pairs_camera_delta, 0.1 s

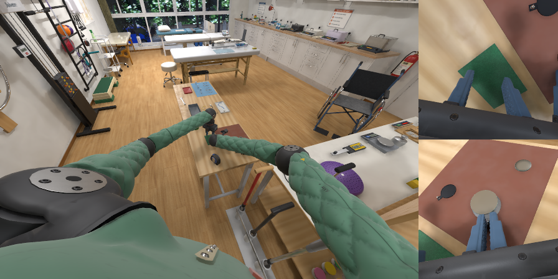R 129 6 1127, 43 0 90, 82 41 -40, 7. L 6 -36 1145, 0 69 72, 84 39 -37, 46. Camera 834, 0 -69 -72

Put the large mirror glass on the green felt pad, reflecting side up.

R: position x=+1 y=+3 z=+3 rotation rx=-0.4 ry=-0.1 rz=+0.2 grip=-1 | L: position x=+0 y=-1 z=+0 grip=+1
